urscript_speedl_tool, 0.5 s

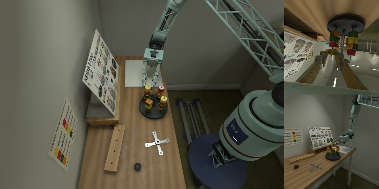R 73 719 679, -17 23 -96, 99 0 -17, 32. Base. Camera 874, 4 77 64, 100 -5 0

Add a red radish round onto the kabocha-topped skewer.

speedl(in_tool([0.017, 0.000, 0.004, -0.01, 0.00, 0.00]), a=5)
rq_move(181)
set_base([0.000, 0.000, 0.000])
